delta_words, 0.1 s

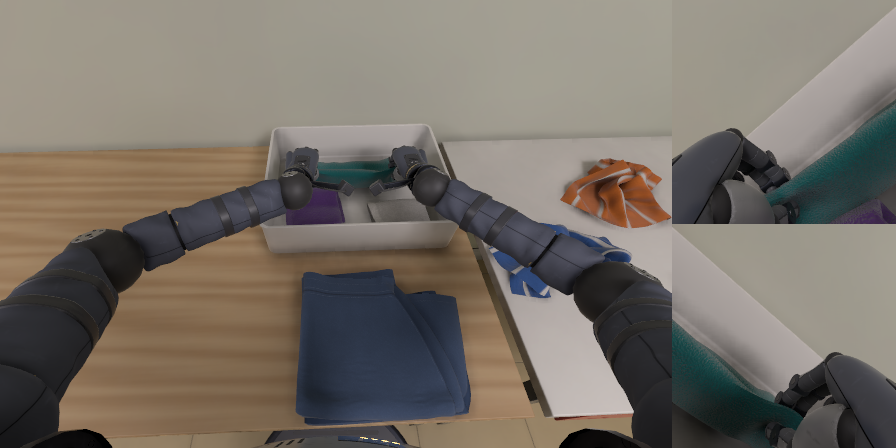R 157 543 581, -1 90 44, -11 -44 89, 1, tips 19 43 123, 23 59 126, 4 57 125, -13 51 122, -28 53 109. L -63 541 574, -1 89 45, -5 45 -89, 3, tips 15 -42 123, 20 -61 126, 4 -60 126, -13 -53 122, -27 -54 109. Base. Head 0 53. Camera 1411, 0 80 61, 100 0 0

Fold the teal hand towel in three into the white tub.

R down 2 near 2 tipaway 0 close 1t500524488i497481492m500491495r500500500l500500500 L right 1 near 2 tipnear 1 close 3t504474487i500521492m501510495r500501500l500500500 B500500500 E500501
